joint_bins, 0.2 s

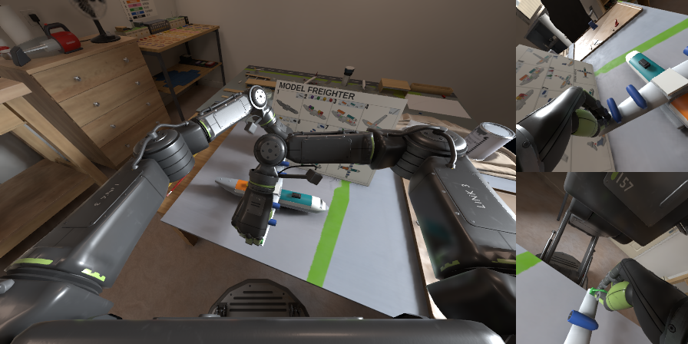R joints 86 22 -93 110 126 -76 -80, 254 1 100, -7 4 -100, -94 32 8, 0, tips 16 41 123, 17 53 125, 7 45 63, -10 43 56, -22 42 51. L joints 82 -2 -78 39 110 -75 -68, 552 -85 92, 1 0 -100, 24 97 0, 0, tips 16 -42 124, 24 -49 125, 6 -48 124, -10 -41 61, -22 -40 55. Torso joints 275. Base. Head 0 49. Camera 98 0 533, 65 0 -76, 0 -100 0

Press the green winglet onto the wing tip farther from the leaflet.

126 128 127 127 126 128 126 1 128 128 128 128 128 128 128 128 127 128 128 128 128 128 128 127 127 128 125 128 128 126 0 130 119 121 126 132 126 127 132 125 128 127 125 128 127 127 128 128 128 128 128 128
